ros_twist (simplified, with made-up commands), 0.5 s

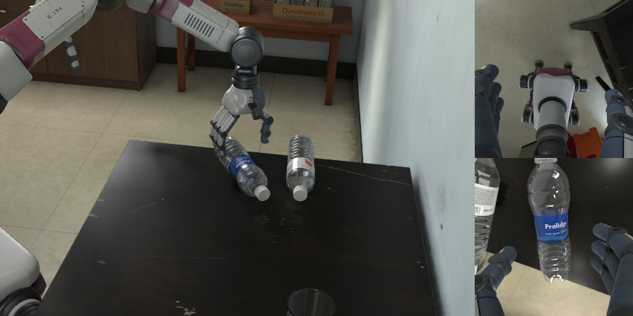R 636 -433 106, 0 0 -100, -92 40 0, 95, tips 0 -57 145, 23 56 147, 0 56 147, -23 56 147. L 453 23 228, 0 0 -100, 0 -100 0, 126, tips 0 76 145, 23 -74 147, 0 -74 147, -23 -74 147. Camera -328 -1292 860, 63 57 -53, 69 -73 4

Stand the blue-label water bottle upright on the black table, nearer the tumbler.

right_twist: {linear: {x: -0.002, y: -0.001, z: -0.114}, angular: {x: 0.00, y: 0.00, z: 0.00}}
right_gripper: {position: 0.096}
right_thumb: {thumb_x: 0.000, thumb_y: 0.000, thumb_z: 0.000}
right_index: {index_x: 0.000, index_y: 0.000, index_z: 0.000}
right_middle: {middle_x: 0.000, middle_y: 0.000, middle_z: 0.000}
right_ring: {ring_x: 0.000, ring_y: 0.000, ring_z: 0.000}
left_twist: {linear: {x: 0.000, y: 0.000, z: 0.000}, angular: {x: 0.00, y: 0.00, z: 0.00}}
left_gripper: {position: 0.126}
left_thumb: {thumb_x: 0.000, thumb_y: 0.000, thumb_z: 0.000}
left_index: {index_x: 0.000, index_y: 0.000, index_z: 0.000}
left_middle: {middle_x: 0.000, middle_y: 0.000, middle_z: 0.000}
left_ring: {ring_x: 0.000, ring_y: 0.000, ring_z: 0.000}
